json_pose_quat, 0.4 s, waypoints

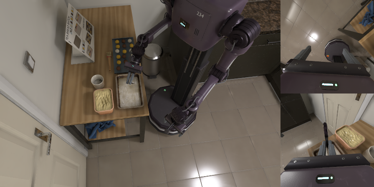R 433 -148 1009, 74 36 -56, 43 -90 0, 9. L 423 241 925, 0 0 -100, 0 -100 0, 110. Base. Camera 824 370 2014, -34 -35 -87, -73 68 1
{"right": {"position": [0.433, -0.148, 1.009], "rotation": [0.105, -0.862, -0.196, -0.455], "gripper": 0.009}, "left": {"position": [0.423, 0.241, 0.925], "rotation": [0.002, -1.000, -0.001, 0.002], "gripper": 0.110}, "base": [0.000, 0.000, 0.000]}

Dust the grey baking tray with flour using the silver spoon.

{"right": {"position": [0.451, -0.200, 1.013], "rotation": [0.112, -0.848, -0.192, -0.481], "gripper": 0.000}, "left": {"position": [0.423, 0.240, 0.926]}}
